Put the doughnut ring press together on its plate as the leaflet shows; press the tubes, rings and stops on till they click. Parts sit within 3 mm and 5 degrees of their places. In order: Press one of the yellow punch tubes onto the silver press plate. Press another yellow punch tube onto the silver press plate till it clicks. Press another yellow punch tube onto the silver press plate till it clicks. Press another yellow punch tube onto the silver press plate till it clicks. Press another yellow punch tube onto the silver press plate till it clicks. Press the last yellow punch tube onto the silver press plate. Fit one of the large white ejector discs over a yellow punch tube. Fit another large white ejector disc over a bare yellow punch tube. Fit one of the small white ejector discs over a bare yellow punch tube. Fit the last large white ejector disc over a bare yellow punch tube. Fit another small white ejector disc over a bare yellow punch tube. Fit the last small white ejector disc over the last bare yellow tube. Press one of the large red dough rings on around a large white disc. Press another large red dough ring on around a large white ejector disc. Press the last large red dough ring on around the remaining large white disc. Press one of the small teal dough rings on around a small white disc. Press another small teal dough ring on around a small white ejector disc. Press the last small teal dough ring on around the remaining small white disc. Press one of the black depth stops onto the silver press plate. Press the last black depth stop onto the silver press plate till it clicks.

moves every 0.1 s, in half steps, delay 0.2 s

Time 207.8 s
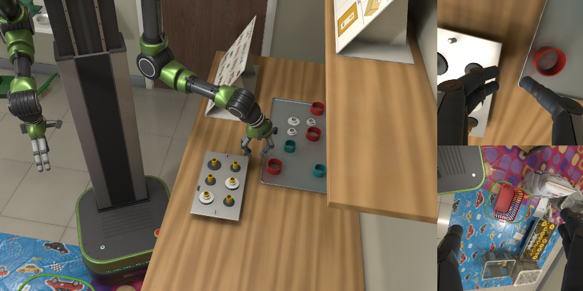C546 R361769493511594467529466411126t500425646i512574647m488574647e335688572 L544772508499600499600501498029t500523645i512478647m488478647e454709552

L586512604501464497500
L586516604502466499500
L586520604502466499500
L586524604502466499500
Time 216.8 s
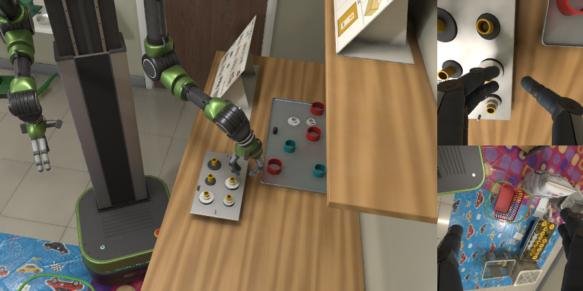C546 R361769493511594467529466411126t500425646i512574647m488574647e335688572 L535772487497600501598503479029t500523645i512478646m488477647e459709549

L570502613501466497500
L570502613502466499500
L572504612501466497500
L573508614501466497500
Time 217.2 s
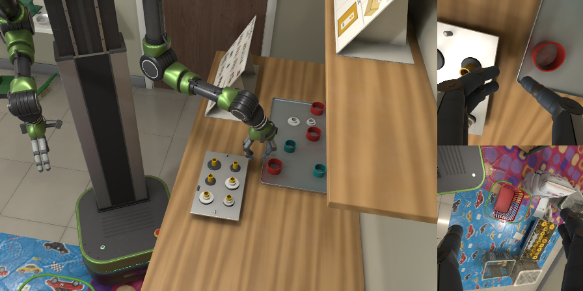C546 R361769493511594467529466411126t500425646i512574647m488574647e335688572 L547772507498600500600502500029t500523645i512478646m488477647e457709550

L573510614501466497500
L572512612504466498500
L570514613504468498500
L572516612504468498500
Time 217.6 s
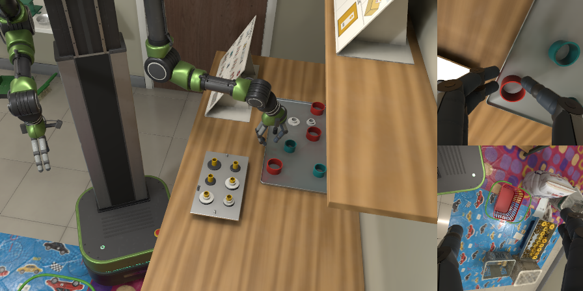C546 R361769493511594467529466411126t500425646i512574647m488574647e335688572 L559773527498600499598502520029t500523645i512478646m488477647e461709549

L572516612501468497500
L572516612501466497500
L570518613501466497500
L569520611502466499500
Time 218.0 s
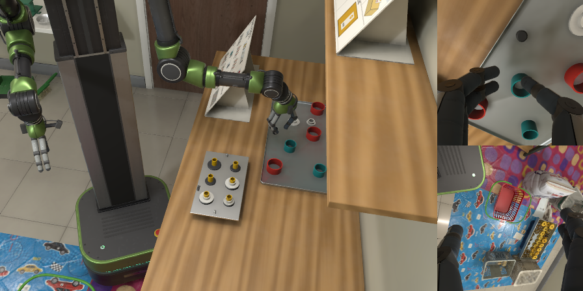C546 R361769493511594467529466411126t500425646i512574647m488574647e335688572 L572775547499600499592501539029t500523645i512478646m488477647e470709548

L569522610504468498500
L565524602502470499500
L549528581502476499500
L533526555502482499500
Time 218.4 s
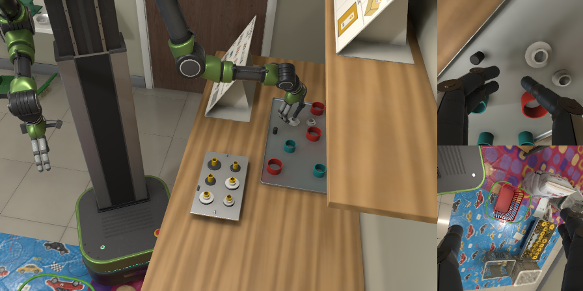C546 R361769493511594467529466411126t500425646i512574647m488574647e335688572 L584779567499600499583501556029t500523645i512478646m488478647e484706550

L517518528
hold
hold
hold
